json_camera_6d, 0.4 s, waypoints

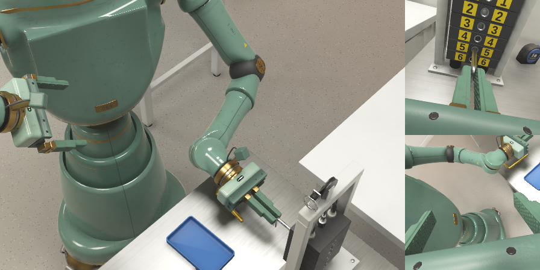R -244 -38 1096, 60 0 80, 33 91 -25, 110. L 156 178 1314, 69 65 -32, -71 56 -42, 7. Camera 1230, 0 -60 -80
{"right": {"position": [-0.244, -0.038, 1.096], "rotation": [0.724, -0.416, -0.550, 0.331, 0.910, -0.251], "gripper": 0.110}, "left": {"position": [0.156, 0.178, 1.314], "rotation": [0.095, -0.519, -0.850, -0.713, 0.560, -0.422], "gripper": 0.007}}

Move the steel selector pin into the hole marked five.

{"right": {"position": [-0.245, -0.038, 1.096], "rotation": [0.724, -0.416, -0.550, 0.332, 0.909, -0.251], "gripper": 0.110}, "left": {"position": [0.189, 0.204, 1.293], "rotation": [0.096, -0.518, -0.850, -0.713, 0.560, -0.422], "gripper": 0.000}}
